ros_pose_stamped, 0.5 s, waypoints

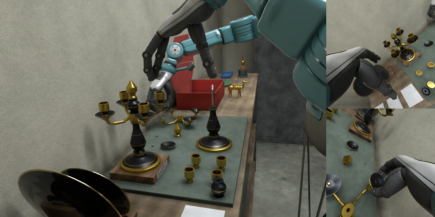R 638 -147 95, 0 0 -100, 51 86 0, 45, tips 15 15 124, 22 76 125, 4 74 125. L 418 298 312, 0 0 -100, -100 0 0, 96, tips 15 12 123, 21 -106 124, 4 -106 125. Camera 268 810 408, 34 -89 -30, -94 -33 -8
right_pose: {position: {x: 0.6375, y: -0.1474, z: 0.0949}, orientation: {x: -0.264, y: -0.964, z: 0.000, w: 0.002}}
right_gripper: {position: 0.0446}
right_thumb: {thumb_x: 0.0150, thumb_y: 0.0154, thumb_z: 0.1242}
right_index: {index_x: 0.0217, index_y: 0.0756, index_z: 0.1254}
right_middle: {middle_x: 0.0040, middle_y: 0.0745, middle_z: 0.1248}
left_pose: {position: {x: 0.4176, y: 0.2979, z: 0.3123}, orientation: {x: -0.707, y: 0.707, z: 0.000, w: 0.000}}
left_gripper: {position: 0.0960}
left_thumb: {thumb_x: 0.0152, thumb_y: 0.0120, thumb_z: 0.1231}
left_index: {index_x: 0.0212, index_y: -0.1057, index_z: 0.1242}
left_middle: {middle_x: 0.0041, middle_y: -0.1062, middle_z: 0.1253}

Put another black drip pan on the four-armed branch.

right_pose: {position: {x: 0.6494, y: -0.1476, z: 0.0954}, orientation: {x: -0.266, y: -0.964, z: 0.000, w: -0.001}}
right_gripper: {position: 0.0302}
right_thumb: {thumb_x: 0.0157, thumb_y: 0.0219, thumb_z: 0.1235}
right_index: {index_x: 0.0214, index_y: 0.0702, index_z: 0.1248}
right_middle: {middle_x: 0.0040, middle_y: 0.0732, middle_z: 0.1245}
left_pose: {position: {x: 0.4175, y: 0.2980, z: 0.3121}, orientation: {x: -0.707, y: 0.707, z: 0.000, w: 0.000}}
